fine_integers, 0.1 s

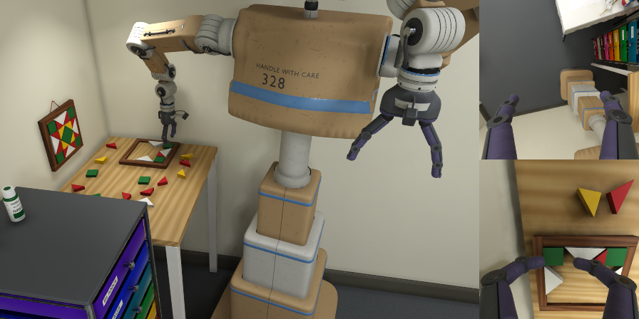R -161 -574 52, -1 -1 -100, 98 17 -1, 40, tips 0 -29 130, 0 28 131. L 409 257 480, 0 0 -100, 0 -100 0, 126, tips 0 75 146, 0 -74 147. Base. Camera 1058 190 840, -80 -29 -53, -36 93 3
-16115,-57406,5173,-20182,-24060,138,4002,0,-2862,13022,0,2801,13119,40914,25706,47998,-31403,2,38,12610,0,7455,14602,0,-7402,14656,0,0,0

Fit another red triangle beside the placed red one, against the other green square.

-13543,-53494,5348,-21223,-23169,-46,4029,0,-2816,13027,0,2811,13110,40922,25703,47984,-31406,4,42,12610,0,7455,14602,0,-7402,14656,-1,0,-2
